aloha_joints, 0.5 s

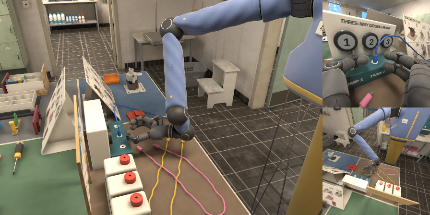R joints 71 41 -124 105 -51 -111 -91, 759 -381 105, 87 -49 -8, -49 -87 7, 34, tips 0 -29 159, 15 28 160, -15 28 160. Torso joints 875. Base. Camera 900 581 764, -26 -83 -49, -96 29 0
[1.232, 0.711, -2.167, 1.839, -0.886, -1.944, -1.582, 0.22, 0.000, -0.029, 0.159, 0.015, 0.028, 0.160, -0.015, 0.028, 0.160, 0.875, 0.000, 0.000, 0.000]

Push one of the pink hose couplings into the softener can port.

[1.363, 0.831, -2.139, 2.054, -0.941, -1.574, -1.459, 0.23, 0.000, -0.029, 0.159, 0.015, 0.028, 0.160, -0.015, 0.029, 0.160, 0.875, 0.000, 0.000, 0.000]
